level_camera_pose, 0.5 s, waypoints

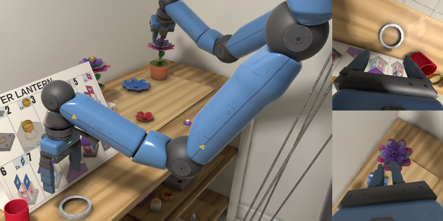R 2 511 1670, -14 83 55, 98 2 22, 24. L -218 631 839, 0 100 0, -42 0 -91, 94. Base. Camera 720, 3 45 89, 100 -7 0
R500628667486583555598502522024 L445658460500600500458500409094 B500500500

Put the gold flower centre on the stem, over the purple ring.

R491635640468580551589507545000
